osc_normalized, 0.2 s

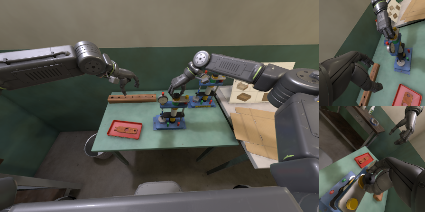R 535 -116 288, 0 1 -100, -11 99 1, 27, tips 13 17 104, 21 57 105, 5 57 105, -8 36 47, -18 35 42. L 507 107 363, 0 0 -100, -76 65 0, 56, tips 12 -5 104, 20 -74 105, 5 -74 106, -8 -33 55, -17 -33 50. Base. Head -3 50. Camera 131 -4 687, 64 -3 -77, -5 -100 0

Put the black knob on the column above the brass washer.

[0.006, -0.005, -0.002, -0.003, 0.002, -0.435, 0.69, 0.000, 0.000, 0.000, 0.000, 0.000, 0.000, 0.000, 0.000, 0.000, 0.000, 0.000, 0.000, 0.000, 0.000, 0.000, 0.000, 0.000, 0.000, 0.000, 0.000, 0.000, -0.40, 0.000, 0.000, 0.000, 0.000, 0.000, 0.000, 0.000, 0.000, 0.000, 0.000, 0.000, 0.000, 0.000, 0.000, 0.000, 0.000, 0.000, 0.000, 0.000, 0.000]
